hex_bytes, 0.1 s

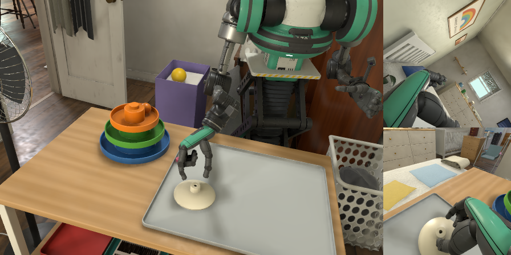R 49 584 675, 10 85 -51, -98 0 -19, 29, tips 15 16 124, 15 77 126, 6 43 74, -10 40 66, -22 39 60. L 520 397 853, -85 -17 -50, -51 4 86, 96, tips 15 12 123, 21 -106 124, 4 -106 125, -13 -107 122, -28 -104 102. Base. Camera 655, 4 54 84, 100 -7 0

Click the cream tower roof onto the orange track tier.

800800800800800800B2E800800800800800800800800800800800800800800800800800800800800800000800800800800800800800800800800800800800800800800800800
